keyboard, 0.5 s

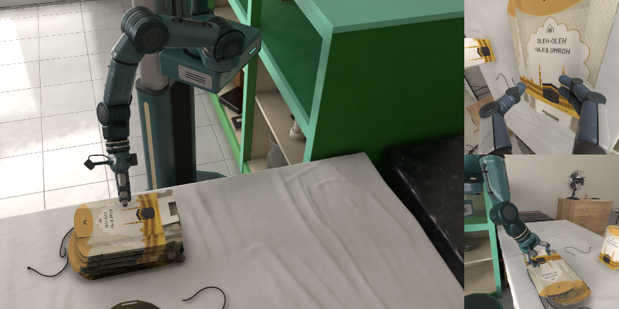R -250 1045 937, 12 80 -58, -17 60 78, 45, tips 0 -29 122, 10 30 123, -10 30 123. Camera 1156, 2 68 73, 100 -3 0

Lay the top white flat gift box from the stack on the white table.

> a15 f27 w67 k15 l4 x13 thumb 0 4 0 index 0 -4 0 middle 0 -4 0
